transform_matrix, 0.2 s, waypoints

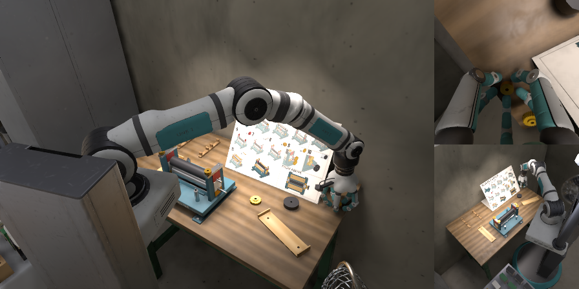R 490 -530 16, 0 0 -100, 99 -17 0, 38, tips 0 -27 147, 25 -8 147, 15 22 146, -16 22 146, -25 -8 146. Base. Camera -377 -472 841, 76 34 -56, 35 -93 -9
matrix: 0.169 0.986 -0.004 0.490 0.986 -0.169 0.002 -0.530 0.001 -0.005 -1.000 0.016; gripper: 0.038; thumb: 0.000 -0.027 0.147; index: 0.025 -0.008 0.147; middle: 0.015 0.022 0.146; ring: -0.016 0.022 0.146; little: -0.025 -0.008 0.146
base: 0.000 0.000 0.000

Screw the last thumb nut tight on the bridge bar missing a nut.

matrix: 0.169 0.986 -0.005 0.490 0.986 -0.169 0.001 -0.530 0.001 -0.005 -1.000 0.016; gripper: 0.030; thumb: 0.000 -0.022 0.147; index: 0.020 -0.006 0.147; middle: 0.013 0.019 0.146; ring: -0.013 0.018 0.146; little: -0.021 -0.007 0.146
